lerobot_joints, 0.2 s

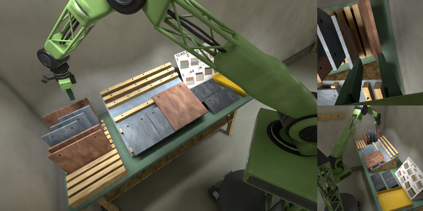R joints -16 47 72 0 46 -47, 1041 280 281, 23 7 -97, 87 -46 18, 29. Torso joints 721. Camera 247 541 712, 48 -59 -65, -84 -52 -15
{"j1.pos": -15.9, "j2.pos": 47.3, "j3.pos": 72.2, "j4.pos": 0.2, "j5.pos": 46.4, "j6.pos": -47.3, "grip.pos": 28, "t1.pos": 720.8}

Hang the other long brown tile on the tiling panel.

{"j1.pos": -16.5, "j2.pos": 53.1, "j3.pos": 59.6, "j4.pos": -0.2, "j5.pos": 59.8, "j6.pos": -46.4, "grip.pos": 28, "t1.pos": 720.8}
